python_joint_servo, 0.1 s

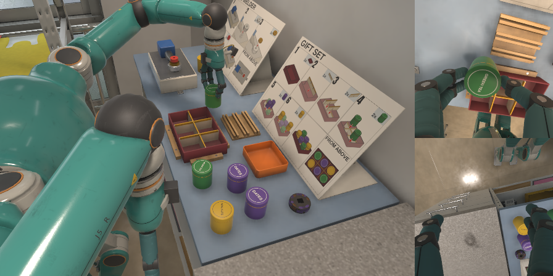R joints 119 108 -56 135 129 -103 -28, 292 -294 1072, 0 0 -100, 0 100 0, 126, tips 0 -75 146, 12 74 147, -12 74 147. L joints 104 84 -63 106 -77 97 -23, 482 294 981, 0 0 -100, 31 -95 0, 47, tips 0 32 145, 12 -32 147, -12 -33 146. Torso joints 407. Base. Camera 338 -568 1517, 11 75 -65, 99 -14 0
right.servo_j([2.078, 1.880, -0.980, 2.357, 2.255, -1.805, -0.491])
right.gripper.move(0.126)
right.move_thumb(0.000, -0.075, 0.146)
right.move_index(0.012, 0.074, 0.147)
right.move_middle(-0.012, 0.074, 0.147)
left.servo_j([1.808, 1.464, -1.102, 1.856, -1.352, 1.696, -0.409])
left.gripper.move(0.047)
left.move_thumb(0.000, 0.032, 0.145)
left.move_index(0.012, -0.032, 0.147)
left.move_middle(-0.012, -0.033, 0.146)
torso.move(0.407)
base.move(0.000, 0.000, 0.000)

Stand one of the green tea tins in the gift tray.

right.servo_j([2.082, 1.879, -0.977, 2.355, 2.257, -1.808, -0.489])
left.servo_j([1.827, 1.506, -1.111, 2.001, -1.311, 1.669, -0.270])
left.gripper.move(0.033)
left.move_thumb(0.000, 0.009, 0.138)
left.move_index(0.012, -0.014, 0.142)
left.move_middle(-0.012, -0.014, 0.142)
torso.move(0.405)
